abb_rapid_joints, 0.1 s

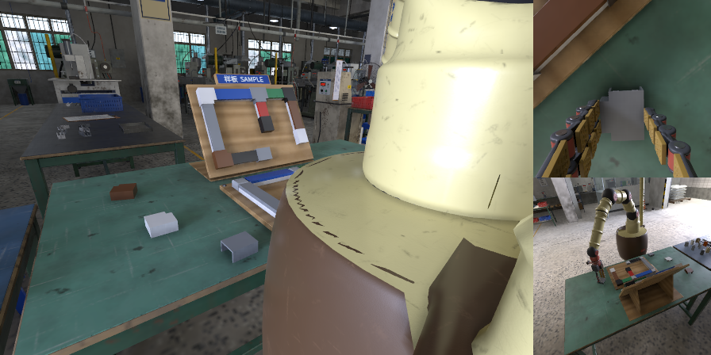R joints 67 37 33 70 0 39 -104, 292 -607 41, 0 0 -100, 59 -81 0, 53. Torso joints 287. Base. Camera 9 291 307, 61 -71 -36, -75 -66 2
MoveAbsJ [66.8,37.4,32.8,70.1,0.4,39.5,-103.5], vmax, fine, tool0;
g_MoveTo 53.1;
Set_torso [286.8];
Set_base [0.0,0.0,0.0];

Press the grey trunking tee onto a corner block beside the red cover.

MoveAbsJ [66.8,37.4,32.8,70.1,0.4,39.6,-103.5], vmax, fine, tool0;
g_MoveTo 43.8;
Set_base [0.1,0.1,0.0];
